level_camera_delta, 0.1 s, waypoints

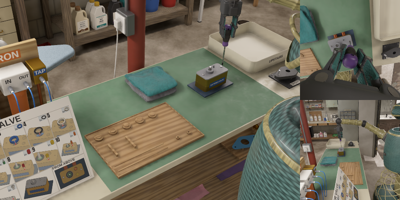R 361 777 1546, 1 100 -3, 100 0 10, 31. Base. Camera 1043, 2 60 80, 100 -3 0

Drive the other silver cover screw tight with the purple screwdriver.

R499497499499424500491 B500500500
